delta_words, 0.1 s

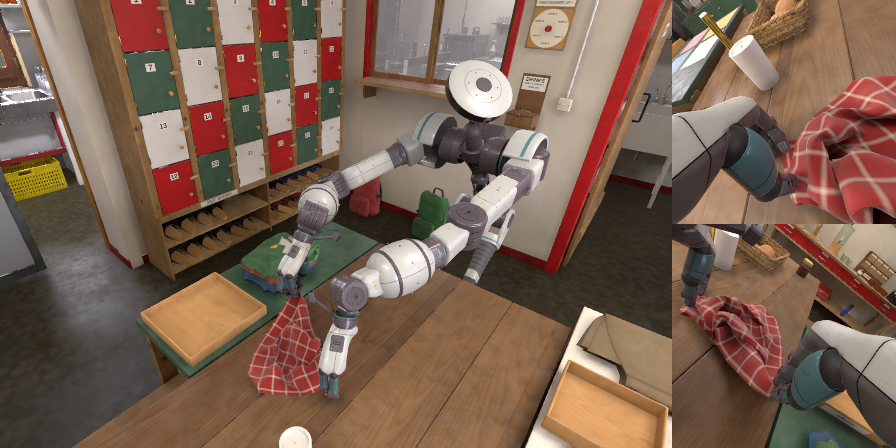R -120 802 935, -1 100 0, -61 0 -79, 0, tips 22 47 154, 31 64 155, 6 62 154. L 4 878 668, 3 99 14, 19 -14 97, 35, tips 21 -30 153, 30 -85 154, 6 -86 154. Base. Camera 902, 1 51 86, 100 -2 0

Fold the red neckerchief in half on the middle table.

R right 25 up 8 away 22 tipright 1t501518494i499487495m500497498 L down 4 tipaway 0 open 2t500500500i500496501m500499500 B500500500
